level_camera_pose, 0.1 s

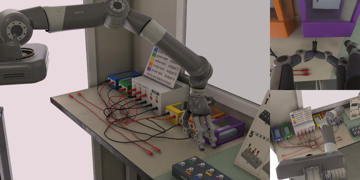R 219 771 1449, -9 99 -13, 52 -7 -85, 0, tips 0 -13 157, 30 95 177, 0 8 160, -30 95 176. Base. Camera 1590, -1 36 93, 100 1 0
R555693612491599487552493415000t500500500i500500500m500500500r500500500 B500500500

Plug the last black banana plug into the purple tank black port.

R556693613492599487552493415000t500505497m500491495
